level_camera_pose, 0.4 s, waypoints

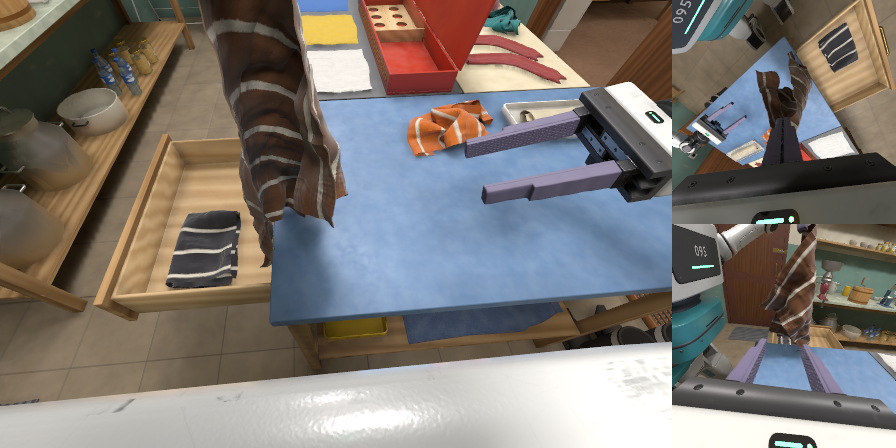R 177 237 240, -95 31 0, 0 0 100, 65. L -77 25 246, 26 94 22, -90 16 41, 1. Base. Head -5 56. Camera 1250, 0 83 56, 100 0 0
R544559310405531500500500600065 L481506312526594522410516541001 B500500500 E500500

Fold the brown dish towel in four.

L482507312520596519405515526000
